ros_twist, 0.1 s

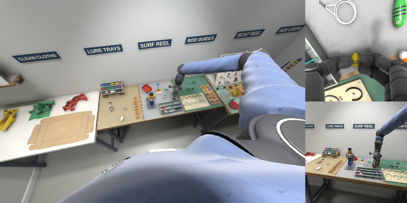R 723 -438 14, -1 0 -100, 85 -52 -1, 13, tips 0 -21 159, 15 15 160, -15 15 160. Head -15 56. Camera 126 -27 936, 54 -14 -83, -26 -97 0

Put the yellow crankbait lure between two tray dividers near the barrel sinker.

twist: {linear: {x: 0.000, y: 0.001, z: 0.022}, angular: {x: 0.00, y: 0.00, z: 0.00}}
gripper: {position: 0.000}
thumb: {thumb_x: 0.000, thumb_y: 0.000, thumb_z: 0.000}
index: {index_x: 0.000, index_y: 0.000, index_z: 0.000}
middle: {middle_x: 0.000, middle_y: 0.000, middle_z: 0.000}
head: {pan: 0.00, tilt: 0.00}
